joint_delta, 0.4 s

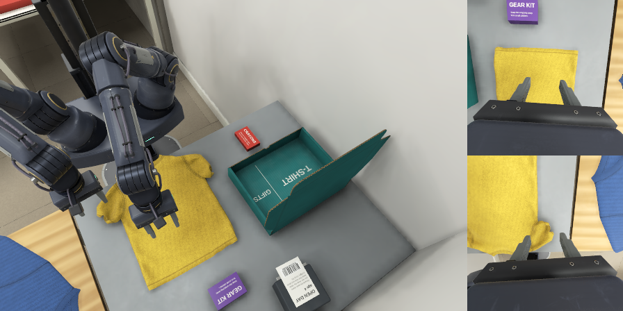R joints -3 16 10 111 -27 58 24, 407 -186 176, 5 0 -100, 6 -100 0, 59. L joints -55 60 -47 71 19 55 10, 573 -38 165, 26 -1 -97, -9 -100 -1, 59. Torso joints 444. Base. Camera 887 -8 985, -43 27 -86, 53 85 0

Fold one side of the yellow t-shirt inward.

R520516477557485440519499 L535639512328523510588499 B500500500
